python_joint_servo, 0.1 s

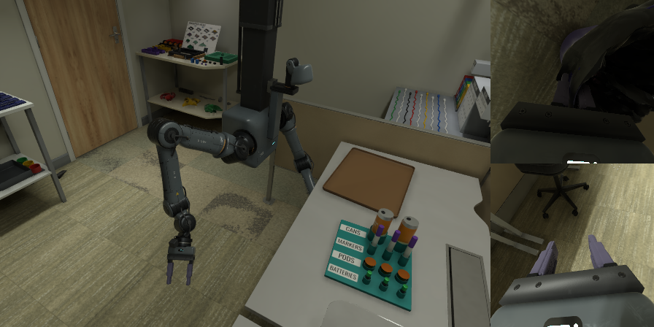R joints 31 132 -114 127 28 -34 -58, 103 -708 623, 37 -67 -65, -87 -49 0, 60. L joints 25 10 -61 60 -20 -61 12, 466 81 251, 27 14 -95, 85 42 30, 16. Torso joints 85. Base. Camera 607 -1161 1581, -40 73 -56, 86 51 4
right.servo_j([0.539, 2.295, -1.982, 2.222, 0.489, -0.599, -1.012])
right.gripper.move(0.060)
left.servo_j([0.440, 0.183, -1.072, 1.047, -0.343, -1.064, 0.215])
left.gripper.move(0.016)
torso.move(0.085)
base.move(0.000, 0.000, 0.000)

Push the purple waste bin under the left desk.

left.servo_j([0.442, 0.186, -1.088, 1.054, -0.328, -1.068, 0.217])
left.gripper.move(0.055)
